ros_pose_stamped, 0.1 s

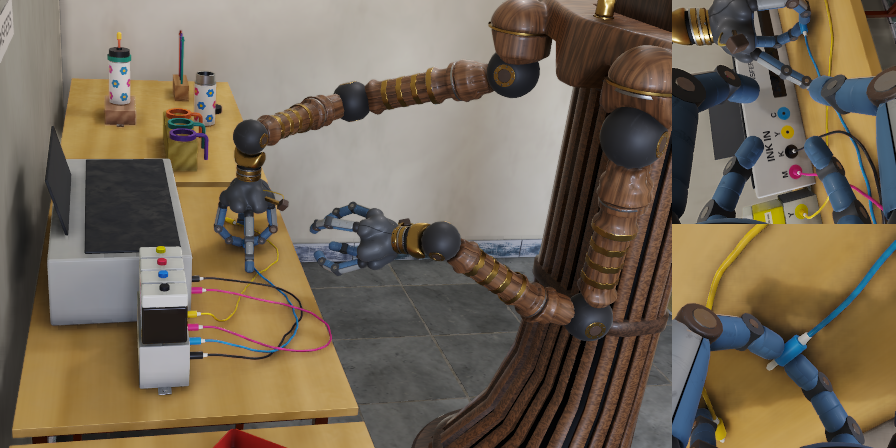R 720 -298 6, 0 0 -100, 99 -16 0, 9, tips 0 -14 162, 134 0 167, 0 14 162, -131 0 169. L 592 -74 124, 63 -73 -27, -66 -31 -68, 66, tips 0 43 179, 42 0 179, 0 -42 179, -42 0 179. Base. Camera 1213 1595 959, -33 -85 -41, -94 32 9
right_pose: {position: {x: 0.7201, y: -0.2982, z: 0.0060}, orientation: {x: 0.760, y: 0.649, z: -0.001, w: 0.002}}
right_gripper: {position: 0.0085}
right_thumb: {thumb_x: 0.0000, thumb_y: -0.0137, thumb_z: 0.1623}
right_index: {index_x: 0.1342, index_y: 0.0001, index_z: 0.1672}
right_middle: {middle_x: 0.0003, middle_y: 0.0144, middle_z: 0.1621}
right_ring: {ring_x: -0.1313, ring_y: 0.0000, ring_z: 0.1695}
left_pose: {position: {x: 0.5916, y: -0.0740, z: 0.1243}, orientation: {x: 0.542, y: -0.586, z: 0.602, w: 0.023}}
left_gripper: {position: 0.0655}
left_thumb: {thumb_x: 0.0000, thumb_y: 0.0429, thumb_z: 0.1789}
left_index: {index_x: 0.0421, index_y: 0.0001, index_z: 0.1789}
left_middle: {middle_x: -0.0003, middle_y: -0.0422, middle_z: 0.1788}
left_ring: {ring_x: -0.0424, ring_y: -0.0002, ring_z: 0.1787}
base: {forward: 0.0000, left: 0.0000, turn_left: 0.000}

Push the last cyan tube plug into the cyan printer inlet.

right_pose: {position: {x: 0.7210, y: -0.2966, z: 0.0233}, orientation: {x: 0.755, y: 0.656, z: -0.001, w: 0.001}}
right_gripper: {position: 0.0000}
right_thumb: {thumb_x: 0.0000, thumb_y: -0.0096, thumb_z: 0.1593}
right_index: {index_x: 0.1267, index_y: 0.0001, index_z: 0.1722}
right_middle: {middle_x: 0.0003, middle_y: 0.0071, middle_z: 0.1572}
right_ring: {ring_x: -0.1298, ring_y: 0.0000, ring_z: 0.1700}
left_pose: {position: {x: 0.5970, y: -0.0799, z: 0.1246}, orientation: {x: 0.542, y: -0.586, z: 0.602, w: 0.022}}
left_gripper: {position: 0.0660}
left_thumb: {thumb_x: 0.0000, thumb_y: 0.0432, thumb_z: 0.1790}
left_index: {index_x: 0.0425, index_y: 0.0001, index_z: 0.1790}
left_middle: {middle_x: -0.0003, middle_y: -0.0426, middle_z: 0.1789}
left_ring: {ring_x: -0.0423, ring_y: -0.0002, ring_z: 0.1790}
base: {forward: 0.0003, left: 0.0001, turn_left: 0.000}
